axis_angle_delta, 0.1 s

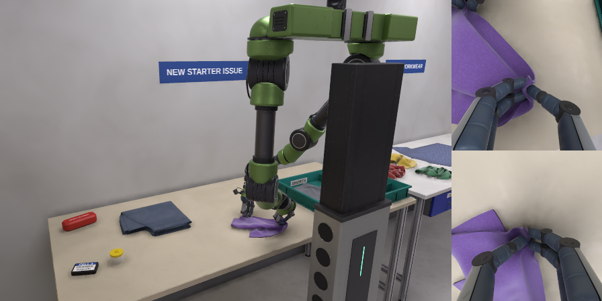R 508 -1 15, 1 0 -100, 49 -87 1, 1, tips 0 -8 142, 12 11 145, -12 9 145. L 332 -93 40, 43 -25 -87, -21 -96 17, 0, tips 0 8 143, 12 -9 145, -12 -7 144. Base. Camera -768 883 815, 83 -49 -28, -51 -86 0

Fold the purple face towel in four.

right position: 0.2 0.2 0.7; rotation: 0.16 -0.52 -0.84 1.2; gripper: 0.0; thumb: 0.0 1.1 -0.6; index: 0.0 -1.2 -0.4; middle: 0.0 -1.2 -0.5
left position: 0.1 0.2 0.7; rotation: 0.24 -0.76 0.61 0.8; thumb: 0.0 -1.4 -0.7; index: 0.0 1.3 -0.5; middle: 0.0 1.0 -0.5
base: 0.0 0.0 0.0
